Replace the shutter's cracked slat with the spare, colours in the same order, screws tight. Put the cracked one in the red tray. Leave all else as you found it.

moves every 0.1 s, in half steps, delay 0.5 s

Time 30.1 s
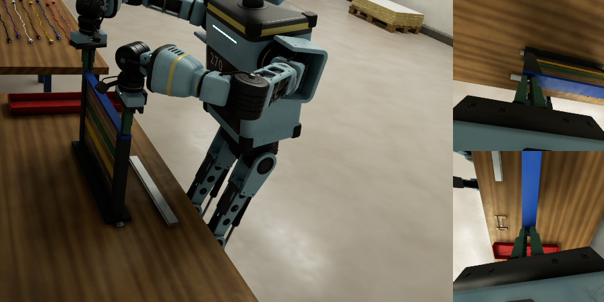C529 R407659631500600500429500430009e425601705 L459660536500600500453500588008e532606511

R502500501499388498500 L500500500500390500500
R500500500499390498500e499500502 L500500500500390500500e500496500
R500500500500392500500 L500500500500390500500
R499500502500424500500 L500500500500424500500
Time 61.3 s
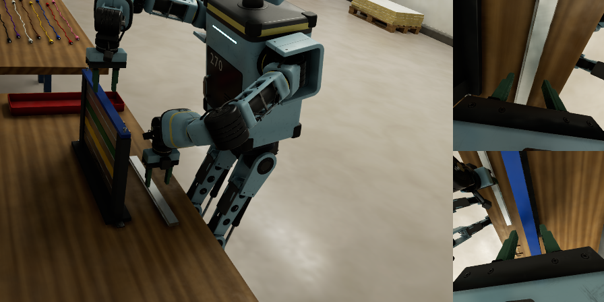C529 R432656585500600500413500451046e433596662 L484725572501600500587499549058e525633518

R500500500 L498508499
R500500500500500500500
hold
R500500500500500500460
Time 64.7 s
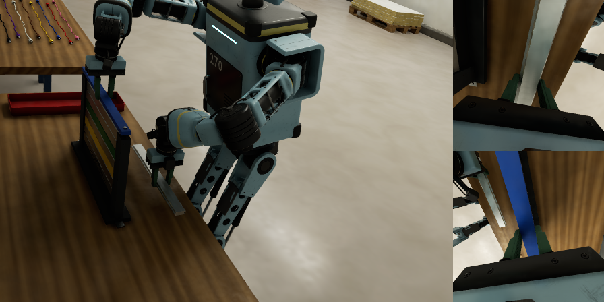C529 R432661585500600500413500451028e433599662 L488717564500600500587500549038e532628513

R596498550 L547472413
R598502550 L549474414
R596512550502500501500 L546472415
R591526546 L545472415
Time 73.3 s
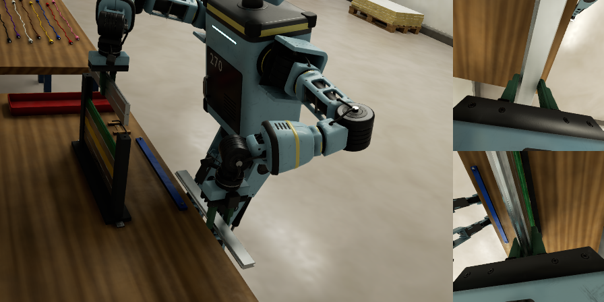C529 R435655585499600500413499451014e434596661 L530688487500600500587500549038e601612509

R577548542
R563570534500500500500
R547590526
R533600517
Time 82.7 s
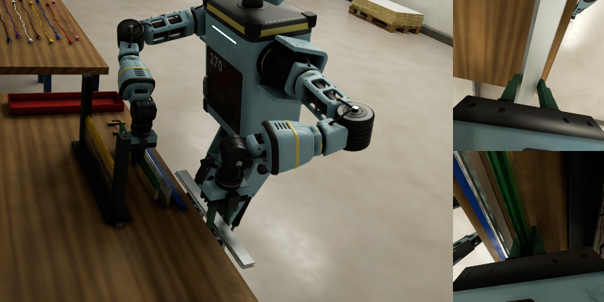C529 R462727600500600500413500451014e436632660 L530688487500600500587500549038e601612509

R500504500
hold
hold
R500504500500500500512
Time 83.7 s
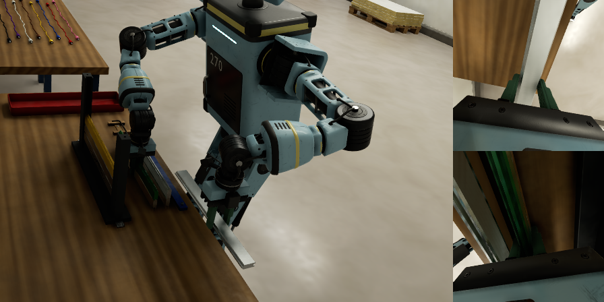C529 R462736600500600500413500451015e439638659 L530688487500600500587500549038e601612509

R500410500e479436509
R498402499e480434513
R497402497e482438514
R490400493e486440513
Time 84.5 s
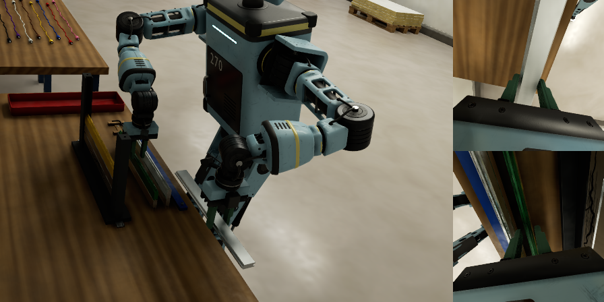C529 R462716600499600500413499451026e434624661 L530688487500600500587500549038e601612509

R421482457
R423498458
R430508462
R449528473
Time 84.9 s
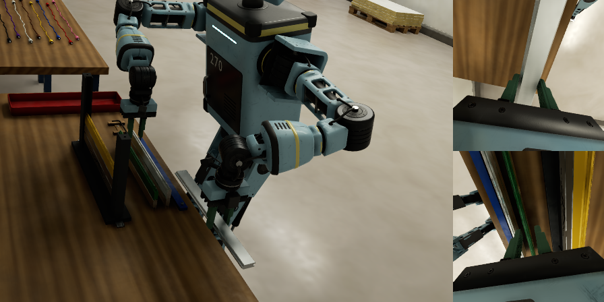C529 R457695597499600500413499451026e431612663 L530688487500600500587500549038e601612509

R471548484
R487574494
R496588499
R500576500
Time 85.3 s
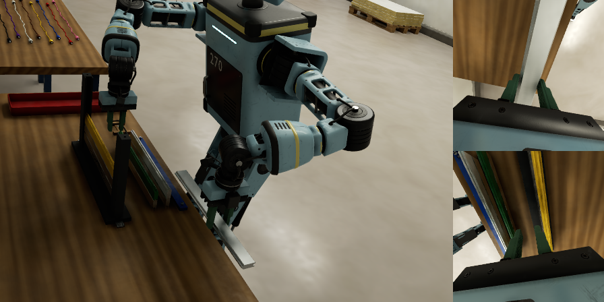C529 R442690589500600500413500451026e433611661 L530688487500600500587500549038e601612509

R500554500
R500538500
R500530500
R500516500
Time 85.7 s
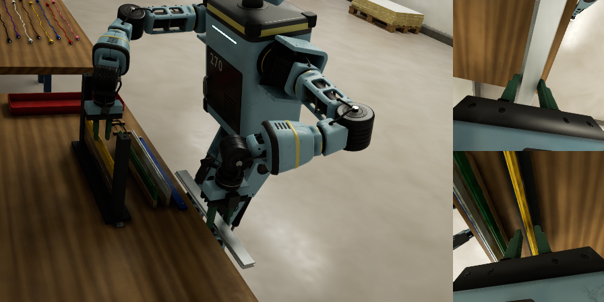C529 R433700584499600500413500451026e436619656 L530688487500600500587500549038e601612509

hold
hold
hold
R500500500501500498474
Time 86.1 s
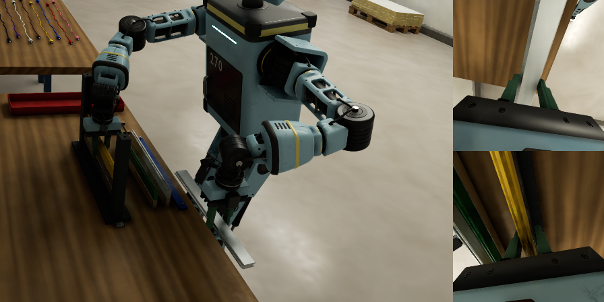C529 R433712584499600500413500451026e438627654 L530688487500600500587500549038e601612509

hold
R502500501500500500500
hold
hold
hold
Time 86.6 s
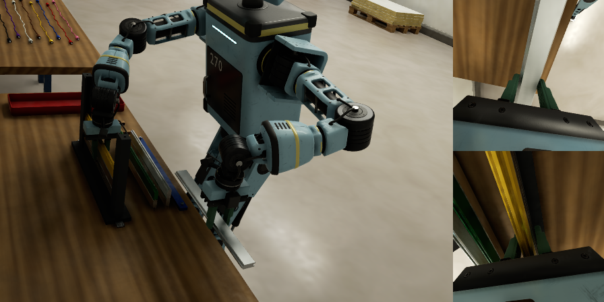C529 R433715584499600500413499451026e439628654 L530688487500600500587500549038e601612509

hold
hold
R500478500
R500452500
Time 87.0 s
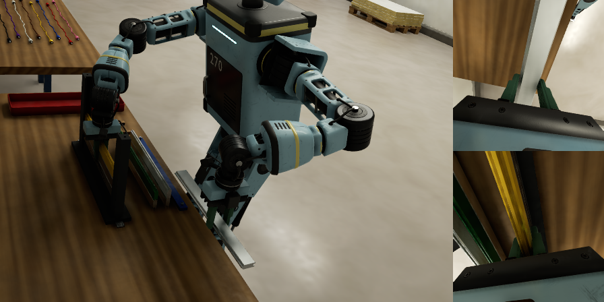C529 R433715584499600500413500451014e439629654 L530688487500600500587500549038e601612509

R501422498
R500402500
R500394500e486432515
R500392500e488432513
R500394500e492438512
R502396501e497444512
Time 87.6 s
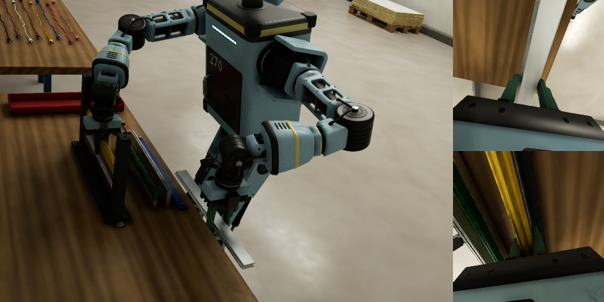C529 R433708584500600500413500451014e438626654 L530688487500600500587500549038e601612509

R500392500e499442510
R502396501e502446509
R505408504e504450509
R514422508
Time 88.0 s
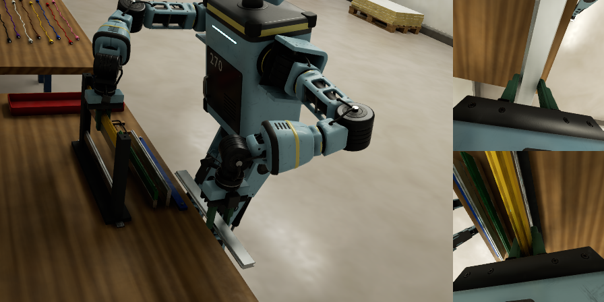C529 R433688584499600500413499451014e434611658 L530688487500600500587500549038e601612509

R534450518500500500500
R551478527
R554500530
R550520529
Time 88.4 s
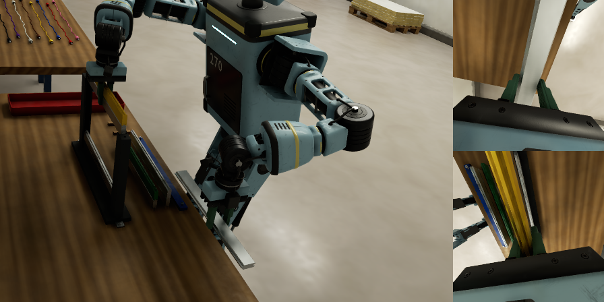C529 R433663584499600500413500451014e434599660 L530689487500600500587500549038e601612509

R541554524
R533582517
R522598510
R515602506
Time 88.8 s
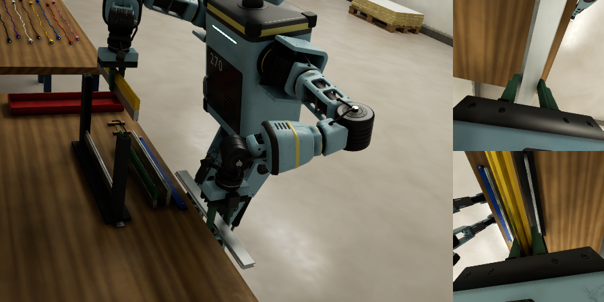C529 R441654588499600500413499451014e433592664 L530688487500600500587500549038e601612509

R507602504
R503602503
R502604501499500502500e506552485
R502606501e509554482
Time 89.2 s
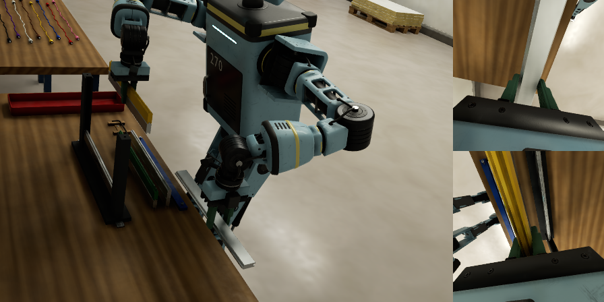C529 R450668593500600500413500451014e431596666 L530688487500600500587500549038e601612509

R500604500e511560484
R499604502e514564485
R498600499e518562486
R500598500e521562485
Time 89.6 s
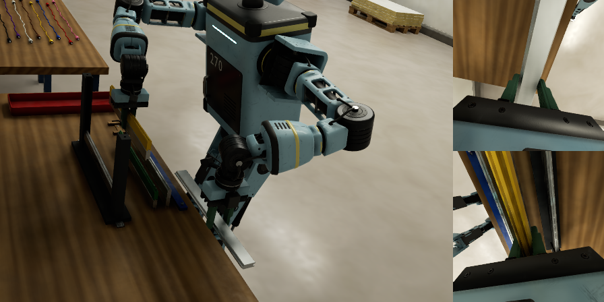C529 R451691594500600500413500451014e431609664 L530688487500600500587500549038e601612509

R499584502
R500564500
R500540500
R502526501
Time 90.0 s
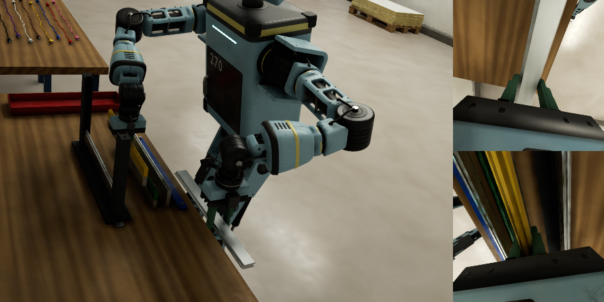C529 R451715594500600500413500451014e434622660 L530688487500600500587500549038e601612509

R500520500
R500518500
R500510500
hold
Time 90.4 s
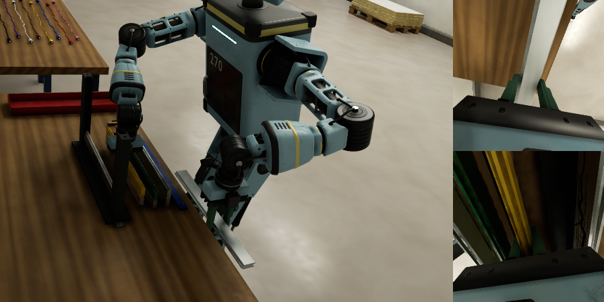C529 R451732594500600500413500451014e438634658 L530688487500600500587500549038e601612509

hold
hold
R500502500500500500512
R500500500
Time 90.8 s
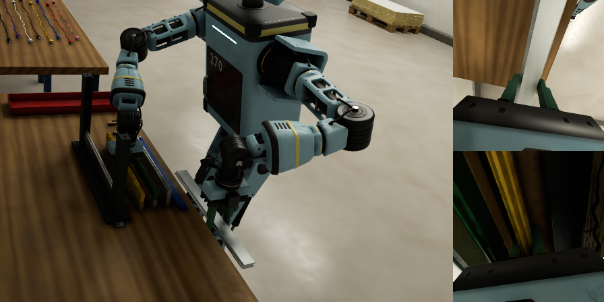C529 R452736594499600500413500451014e440638657 L530688487500600500587500549038e601612509

hold
R498494501
R499478502
R500456500
R500428500
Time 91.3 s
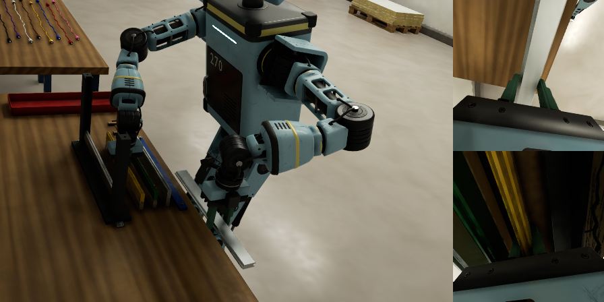C529 R452736594500600500413500451021e440638657 L530689487500600500587500549038e601612509

R498410499
R493408496
R486416490
R466438480
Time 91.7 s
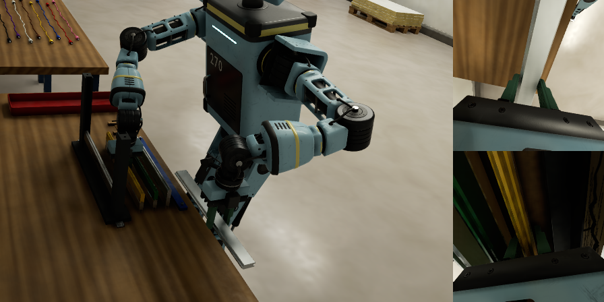C529 R452734594499600500413500451026e439637657 L530688487500600500587500549038e601612509

R446464470501500498500
R435488465
R435506465
R453530474
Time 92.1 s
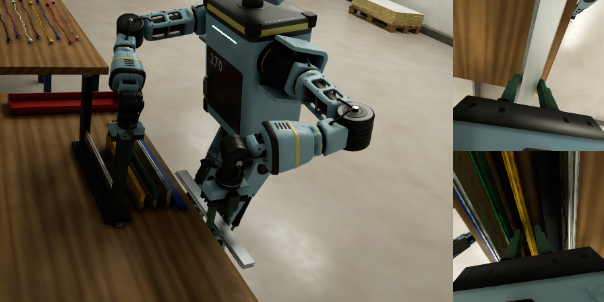C529 R451716594499600500413499451026e435625660 L530688487500600500587500549038e601612509

R473548486
R489556495
R496552499
R500542500
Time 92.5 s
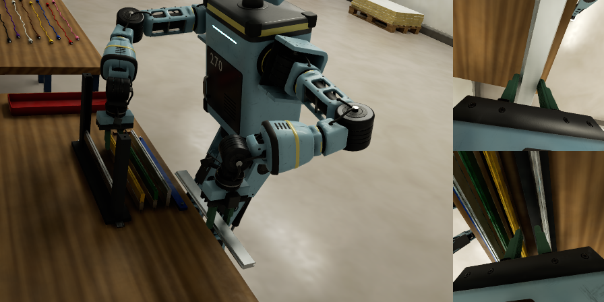C529 R442707589500600500413500451026e435622658 L530688487500600500587500549038e601612509

R500530500
R500516500
hold
hold
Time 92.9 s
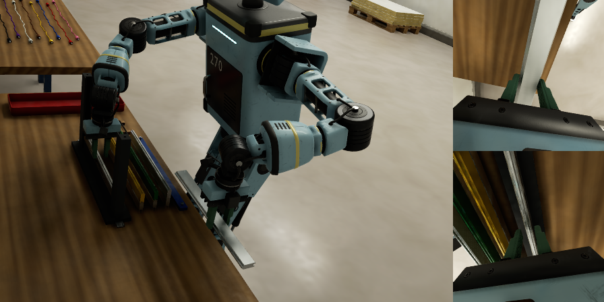C529 R433716584500600501413500451026e439629653 L530688487500600500587500549038e601612509

R502500501500500500474
hold
R500500500
hold
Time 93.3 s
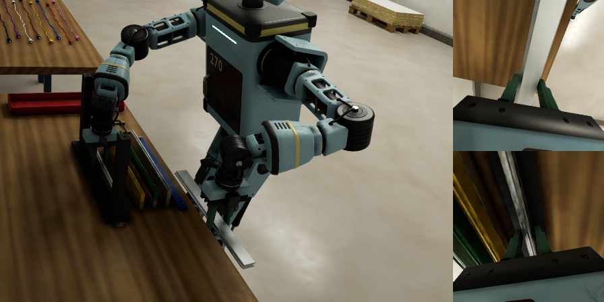C529 R433723584500600500413500451026e441634652 L530688487500600500587500549038e601612509

hold
hold
R500478500
R500452500e483462508
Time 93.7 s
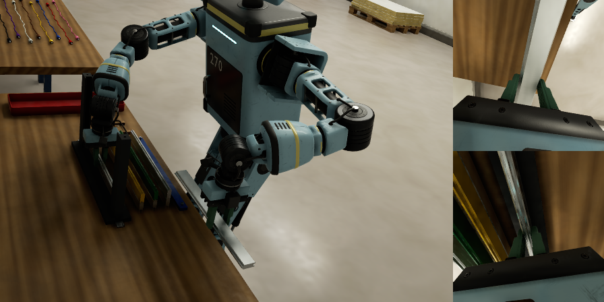C529 R433723584499600500413499451014e441634652 L530688487500600500587500549038e601612509

R500422500e478444513
R500402500e477436516
R500392500
R502392501
R501392498
R501392498
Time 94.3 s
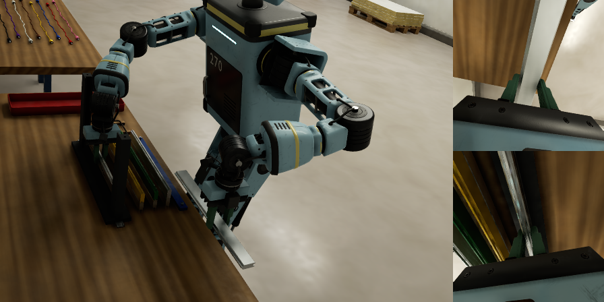C529 R433718584499600500413499451014e440630653 L530688487500600500587500549038e601612509

R500392500
R499392502
R499394502
R499402504
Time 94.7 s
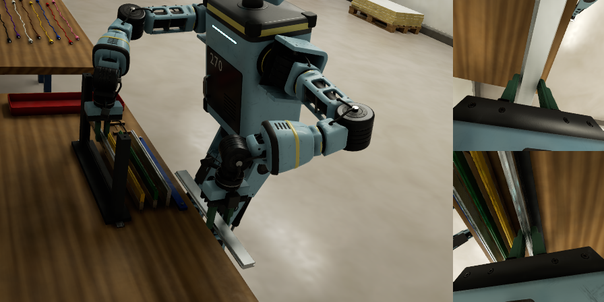C529 R433695584499600500413499451014e435616657 L530688487500600500587500549038e601612509

R494426515499506498500
R485452533498512499500
R469476560500522500500e482476557
R457490579500530500500
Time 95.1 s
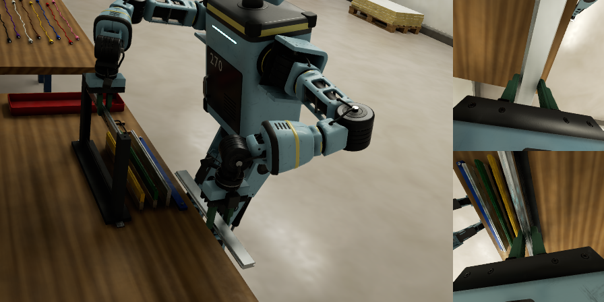C529 R433671584499600500413499451014e434603659 L530688487500600500587500549038e601612509

R452498590500534500500
R451500594502534501500
R451498594502534501500
R452500597500534500500
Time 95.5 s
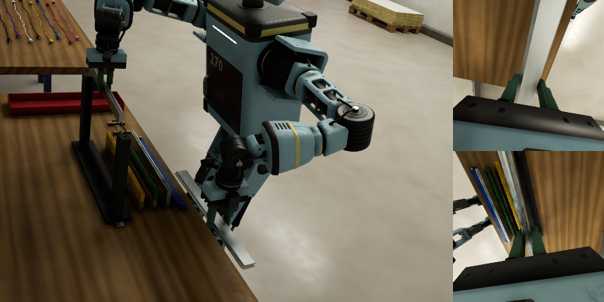C529 R431655587499600500410499455014e433594664 L530689487500600500587500549038e601612509

R452500599500536500500e496498588
R450500596501536498500e502496582
R451500594501534498500
R453498595502534501500
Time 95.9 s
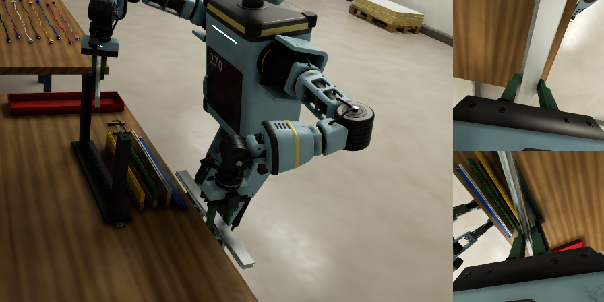C529 R421654606499600500402499479014e428592683 L530688487500600500587500549038e601612509

R452498597502536501500
R453500595500536500500
R451500594500536500500
R450498596502534501500e519504557
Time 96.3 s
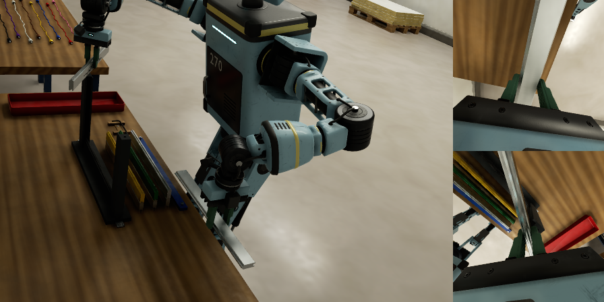C529 R410654628500600500400500506014e427591703 L530688487500600500587500549038e601612509

R453498595502534501500e522500554
R452500597500536500500
R453504595500536500500
R453508595500534500500
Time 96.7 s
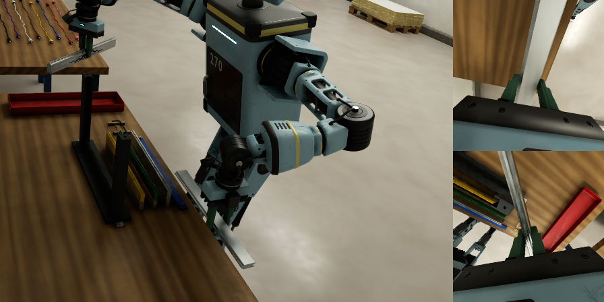C529 R401654646500600500405500530014e429593719 L530688487500600500587500549038e601612509

R453518593502534501500
R455534587502532501500
R460554576500528500500
R467570566500524500500
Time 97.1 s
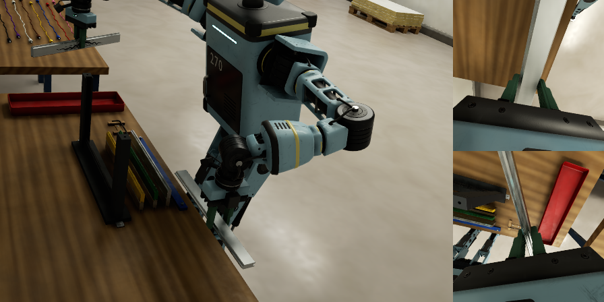C529 R388654670500600500418500557014e434595732 L530688487500600500587500549038e601612509

R476586549501518502500e499524504
R483596533501512502500e493526494
R489602516500508500500e491534487
R495602505e488536482
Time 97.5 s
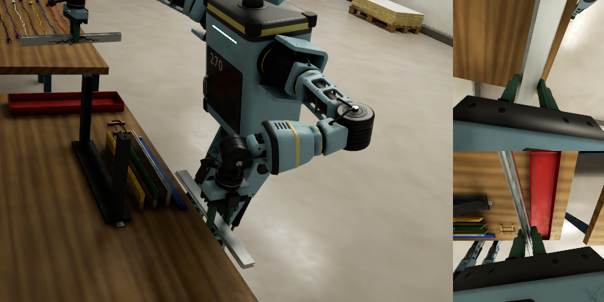C529 R379657688500600500434500575014e437599739 L530688487500600500587500549038e601612509

R499606502e487538478
R500606500e487542473
R500604500e488546470
R500600500e488548468
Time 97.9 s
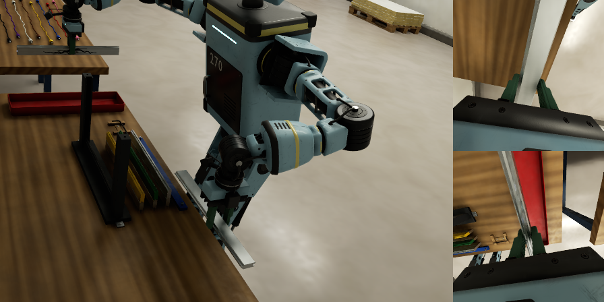C529 R372677702500600501448499585014e436605740 L530688487500600500587500549038e601612509

R501580498e492542471
R500556500
R500526500
R502508501
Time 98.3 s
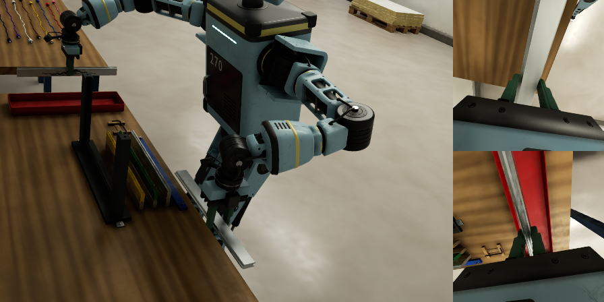C529 R371700703500600500449500586014e433614734 L530688487500600500587500549038e601612509

hold
R500498500
hold
hold
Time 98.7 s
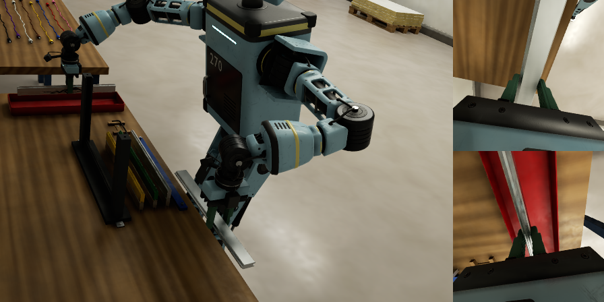C529 R371718703501600500449500586014e432623728 L530688487500600500587500549038e601612509

R500518500
R501536498
R502550499499502502500
R501548498
R500540500
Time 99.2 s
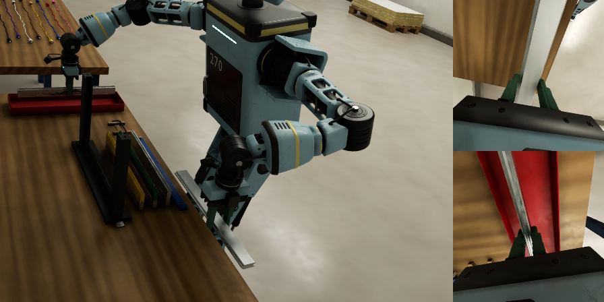C529 R371720703500600500449500586014e432624727 L530688487500600500587500549038e601612509

R500526500
R500518500
R500516500
R500510500
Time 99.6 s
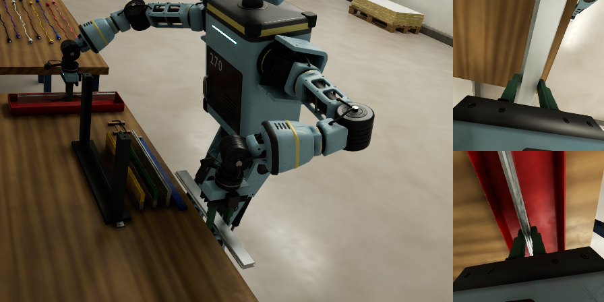C529 R371728703500600500449500586014e431629724 L530688487500600500587500549038e601612509

hold
hold
hold
R500504500500500500512 L489480509497502503500
